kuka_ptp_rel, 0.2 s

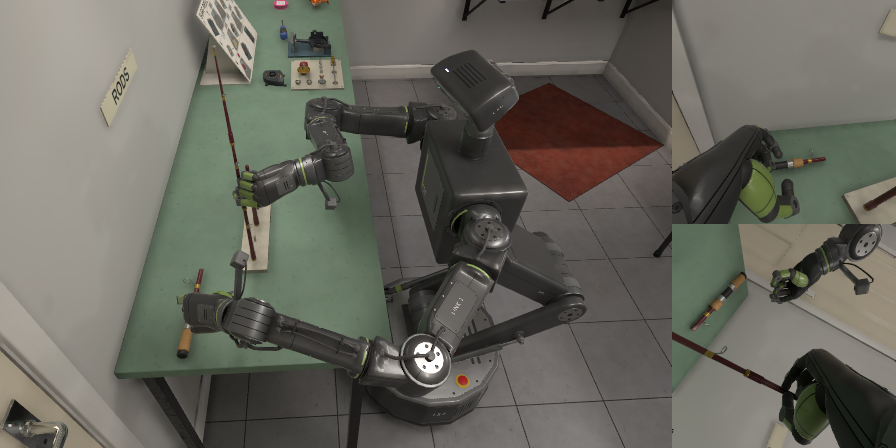R joints 97 2 -74 97 18 -92 -7, 554 71 1060, 85 -49 -21, 50 87 2, 0, tips 12 41 105, 19 55 108, 7 45 63, -10 43 56, -22 42 51. L joints 87 56 -71 74 109 -56 28, 613 264 935, 0 -70 -72, -100 0 0, 19, tips 17 -23 107, 17 -70 107, 6 -43 74, -10 -40 66, -21 -39 60. Torso joints 232. Base. Camera 408 835 1741, -6 -68 -73, -100 8 1

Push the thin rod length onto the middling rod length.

R: PTP_REL {A1 -0.25, A2 0.02, A3 -0.19, A4 0.11, A5 -0.24, A6 0.02, A7 0.16}
R: GRIP(0.4)
